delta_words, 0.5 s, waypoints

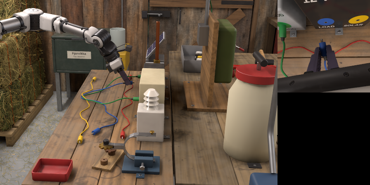R -43 544 1596, 49 87 5, 11 0 -99, 14. Camera 605, 0 35 94, 100 -1 0

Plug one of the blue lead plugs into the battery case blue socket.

R right 19 down 3 near 1 cw 10 close 14
